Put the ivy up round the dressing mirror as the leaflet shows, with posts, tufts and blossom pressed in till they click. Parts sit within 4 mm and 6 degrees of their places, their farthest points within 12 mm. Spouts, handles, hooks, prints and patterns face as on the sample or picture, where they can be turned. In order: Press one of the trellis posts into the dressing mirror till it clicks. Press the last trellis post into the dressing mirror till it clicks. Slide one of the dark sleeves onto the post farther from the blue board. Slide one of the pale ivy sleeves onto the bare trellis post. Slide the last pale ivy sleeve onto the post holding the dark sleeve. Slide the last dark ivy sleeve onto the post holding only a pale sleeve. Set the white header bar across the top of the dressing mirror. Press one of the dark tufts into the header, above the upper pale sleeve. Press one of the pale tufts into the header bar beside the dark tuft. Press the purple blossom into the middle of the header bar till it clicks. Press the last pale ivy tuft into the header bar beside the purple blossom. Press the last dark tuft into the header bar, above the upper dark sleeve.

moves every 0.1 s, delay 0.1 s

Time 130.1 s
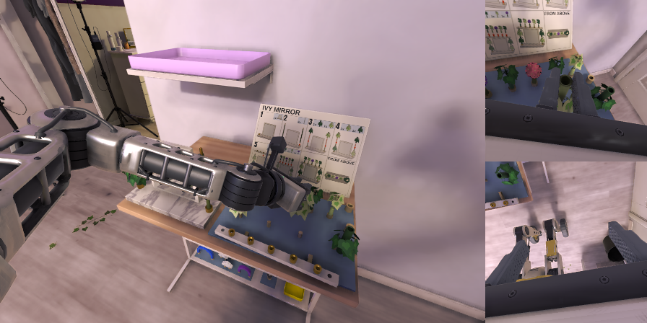C535 R601527282500600500593500464110e618499218 L535579344568546558565500424018e429538322 E521535

L456466513500487500500
L456467513500486500500
L455467513500486500500
L455468514500487500500
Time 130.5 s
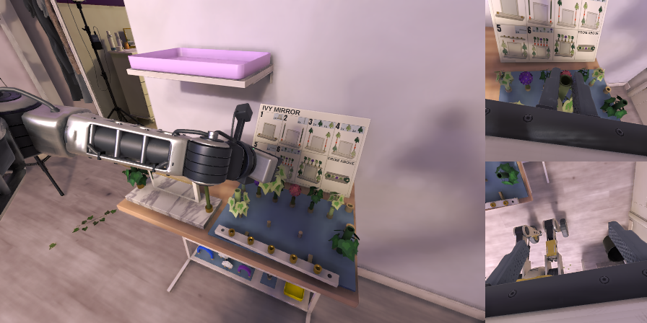C535 R601527282500600500593500464110e618499218 L516564349555546570579500438018e416529317 E521535

L454468514500487500500
L454469513500486500500
L455469513500486500500
L456470513500487500500
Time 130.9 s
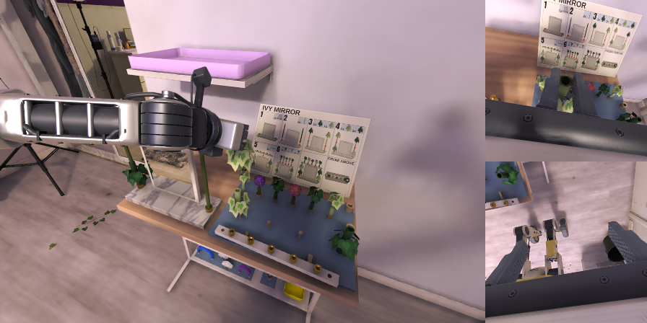C535 R601527282500600500593500464110e618499218 L495550355540546579589499455018e403525308 E521535

L457471512500488500500e481494480
L463477510500490501500e484495483
L471483508500492501500
L479492506500494500500
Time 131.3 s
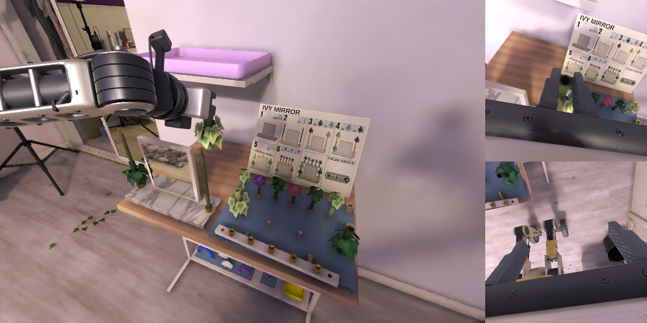C535 R601527282500600500593500464110e618499218 L478539360526546585595500470018e394522300 E521535

L486498505
L493500503
L498500501500499500500
hold
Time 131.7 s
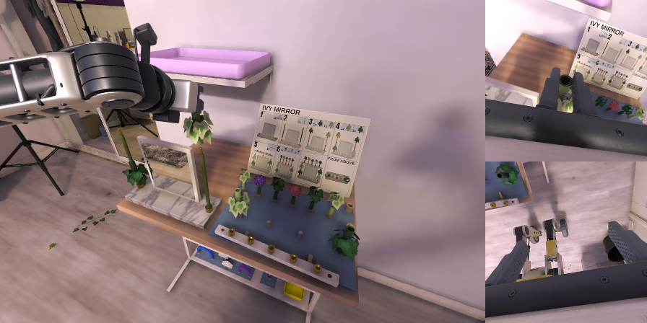C535 R601527282500600500593500464110e618499218 L473538361523546586597500474018e391523297 E521535

hold
L501505500
L501510500
L501514500501500500500
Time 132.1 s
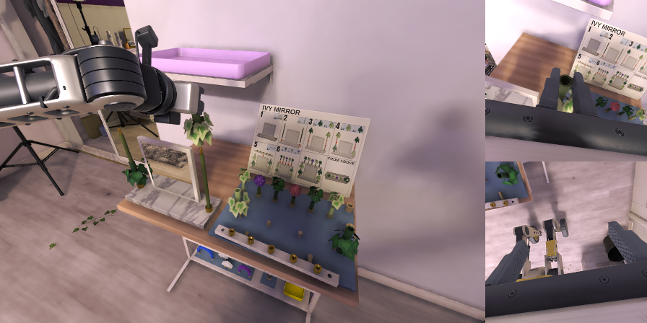C535 R601527282500600500593500464110e618499218 L473539361522546586597500475018e391523297 E521535

L500516500
L500517499
L500517500
L500521500
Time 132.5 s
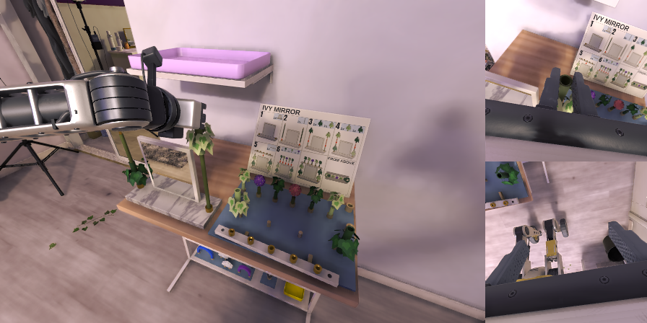C535 R601527282500600500593500464110e618499218 L473546361522545586597500475018e391525297 E521535

L500528500
L500535500
L500541500
L500543500
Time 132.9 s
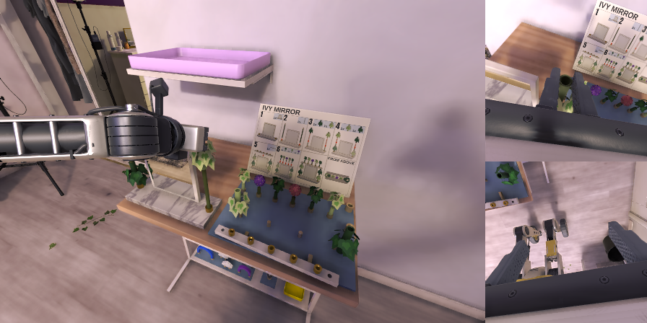C535 R601527282500600500593500464110e618499218 L473559361522545586597500475018e391529298 E521535

L500543500e504508504
L500543500
L500542500
L500543500
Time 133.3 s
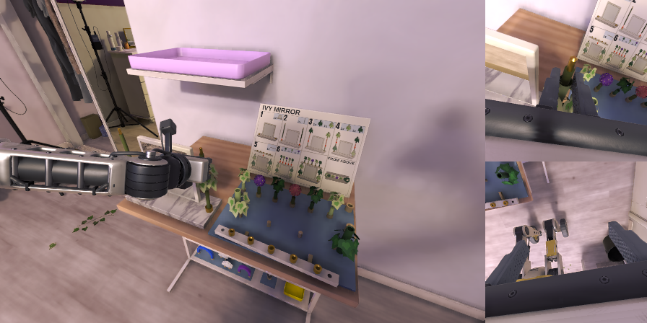C535 R601527282500600500593500464110e618499218 L473578361522545586597500475018e393533300 E521535

L500541500
L500531500
L500519500
L500509500
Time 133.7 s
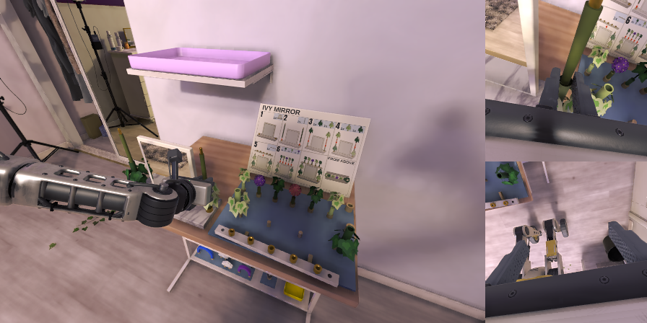C535 R601527282500600500593500464110e618499218 L473593361522545586597500475018e396539303 E521535

L500503499499500500500
hold
hold
L500500500500500500518
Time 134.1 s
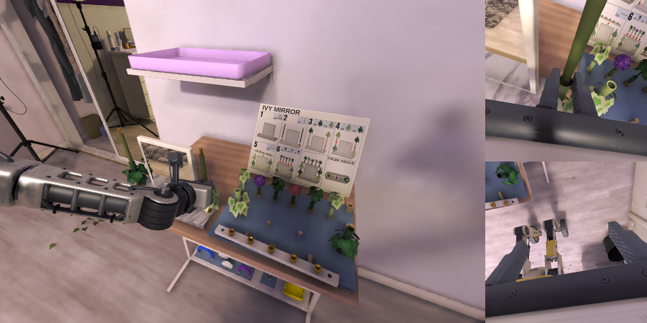C535 R601527282500600500593500464110e618499218 L473595361522546586597500475018e396540303 E521535

hold
hold
hold
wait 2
L499493494
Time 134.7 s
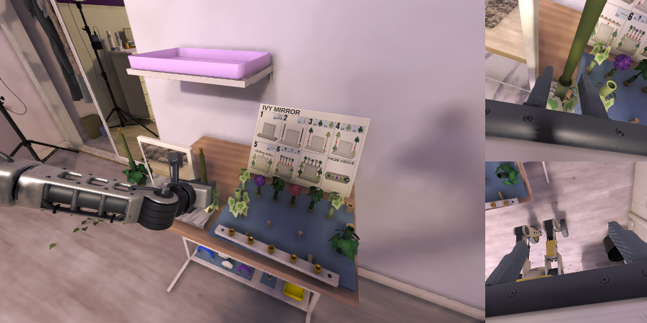C535 R601527282500600500593500464110e618499218 L473595361522546586597500475036e396540303 E521535

L497486488
L496483485500499500500
L498485485500498500500
L506491485500497500500
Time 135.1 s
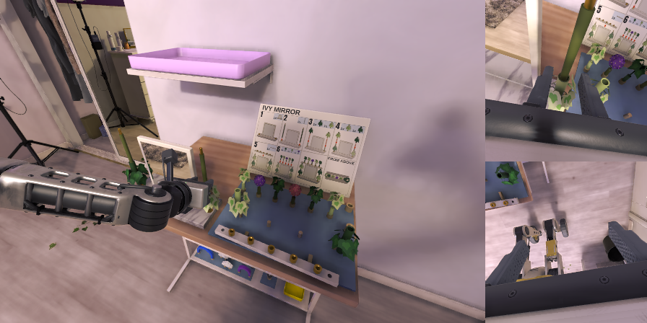C535 R601527282500600500593500464110e618499218 L472589356522546586597500476036e394538301 E521535

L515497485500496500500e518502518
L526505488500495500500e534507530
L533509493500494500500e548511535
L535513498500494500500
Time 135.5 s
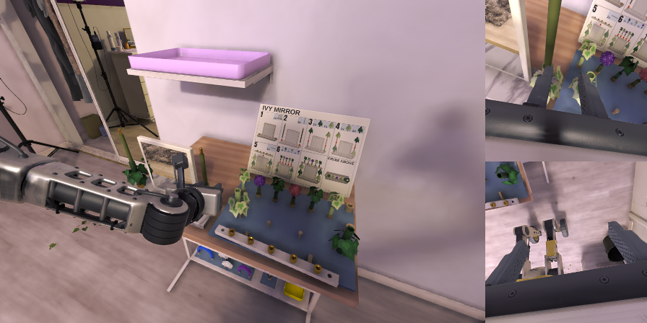C535 R601527282500600500593500464110e618499218 L482590350515546588599500483036e407541311 E521535

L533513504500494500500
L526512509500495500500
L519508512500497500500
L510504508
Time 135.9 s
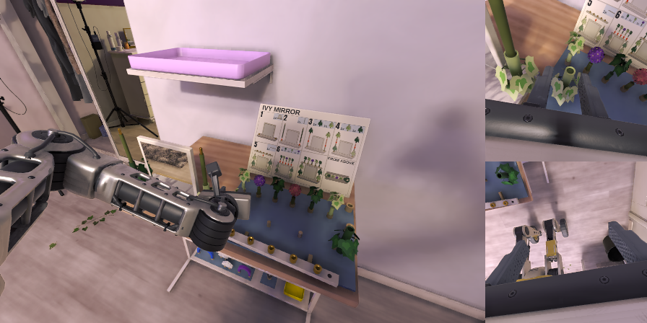C535 R601527282500600500593500464110e618499218 L493594353509546589600500490036e420545318 E521535

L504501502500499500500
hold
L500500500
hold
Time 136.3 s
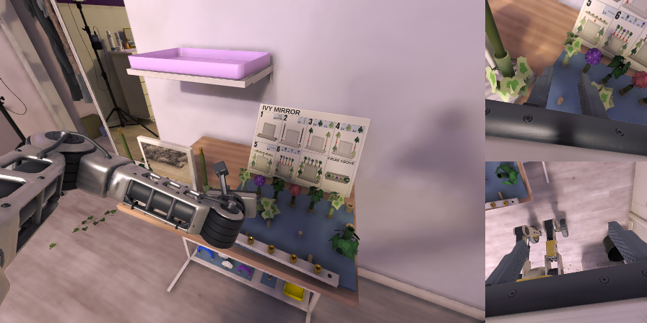C535 R601527282500600500593500464110e618499218 L495595354507545589600500492036e424546319 E521535

hold
L497496496499498493500
L495493492498495486500
L497494488497493484500
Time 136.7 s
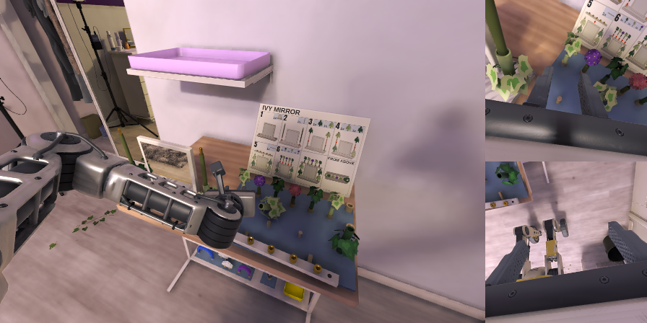C535 R601527282500600500593500464110e618499218 L494594353509546588600493494036e423547319 E521535

L501497487497493484500
L504501487497493484500
L506503487497493484500
L508505487497493483500
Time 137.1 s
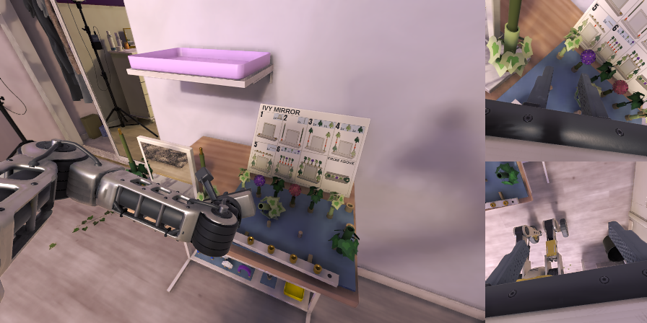C535 R601527282500600500593500464110e618499218 L495593347511547587595469505036e421550317 E521535

L508506489497493483500
L508508491497493484500
L508510494497493484500e506512498
L509511499498493484500e505511498
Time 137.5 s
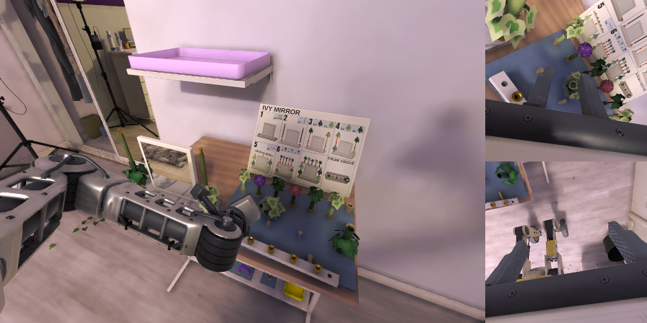C535 R601527282500600500593500464110e618499218 L498596343513548586583447517036e423556316 E521535

L509512502498493484500e503512497
L507512504497494484500e500510496
L506511506497494484500
L506511509498494486500
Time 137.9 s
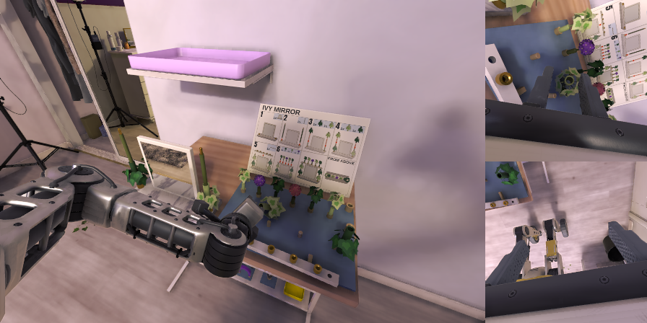C535 R601527282500600500593500464110e618499218 L502601344517548586566429527036e424561315 E521535

L505511508498496489500
L503506506499498494500
hold
hold
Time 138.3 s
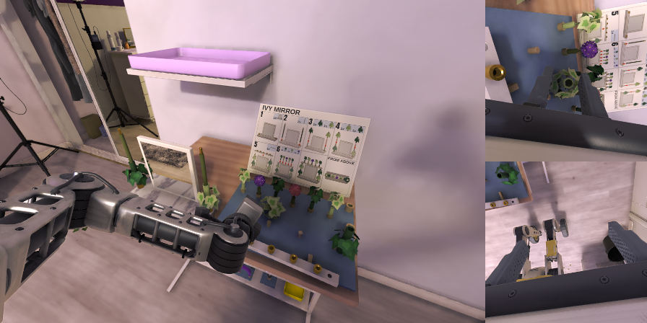C535 R601527282500600500593500464110e618499218 L503604347518548586554422532036e424564313 E521535

hold
L508503503500498500500
L516506507500496500500
L518508510500493501500
L515509511501491501500
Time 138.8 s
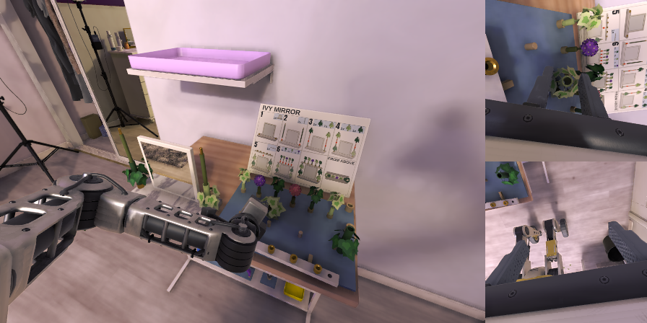C535 R601527282500600500593500464110e618499218 L507606348516548587553422533036e429565314 E521535

L511508511501493501500
L506507509
L503504506500499500500
hold
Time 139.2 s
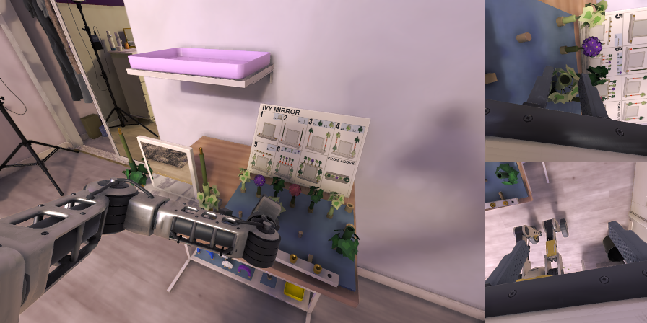C535 R601527282500600500593500464110e618499218 L512609353507547588551422537036e438569315 E521535

L500500500
hold
L500500500500500500479
L500500500
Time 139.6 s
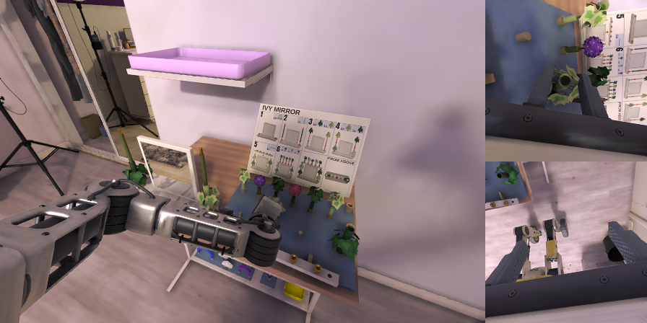C535 R601527282500600500593500464110e618499218 L512610354506547588550422538036e438569315 E521535

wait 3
L500500500500500500496
hold
hold
L496494497
L492487494
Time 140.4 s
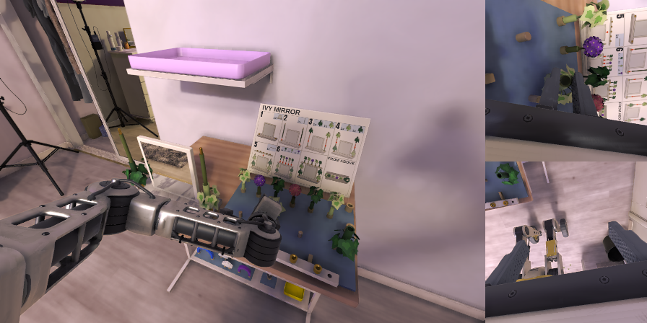C535 R601527282500600500593500464110e618499218 L512609353506547588551422538017e438569315 E521535

L489480492499500501500
L486475491498500502500
L483468492497501504500
L482461495496501506500e486476507
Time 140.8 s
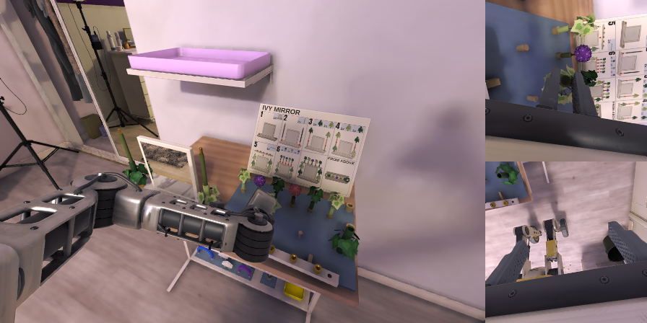C535 R601527282500600500593500464110e618499218 L506600350506549587552424539017e434566315 E521535

L481456497496501507500e487472508
L480453497495501507500
L479452497495501508500
L479452498495501508500
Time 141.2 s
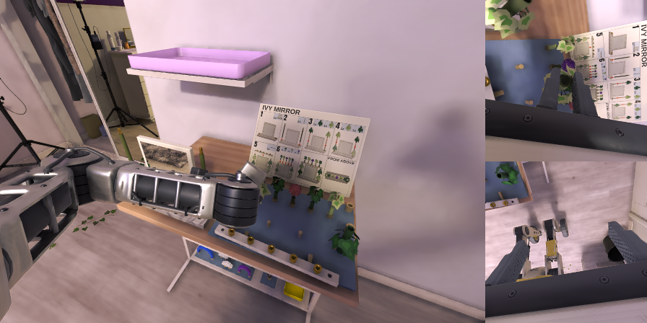C535 R601527282500600500593500464110e618499218 L498580348502555583560433543017e427555318 E521535

L478453499495500508500
L477453500495500507500e487465501
L475454501495501507500e481454498
Re500500500 L472455502495501508500e477451492
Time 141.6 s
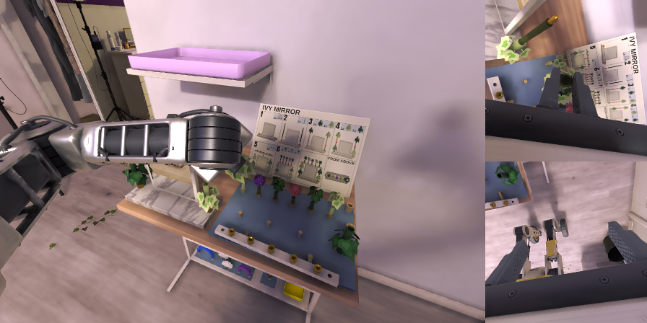C535 R601527282500600500593500464110e618499218 L488560348497561579568444547017e422542319 E521535

L468459505494501508500e473455485
L465462508494501507500e471465481
L460470511495501507500e471482479
L457475514495501507500
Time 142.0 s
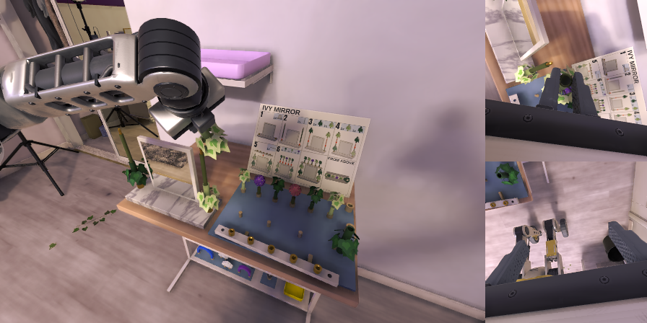C535 R601527282500600500593500464110e618499218 L474542350491567574575456550017e410523313 E521535

L453481517495500507500
L452486520495500508500
L452491523495501508500
L453493524495501507500
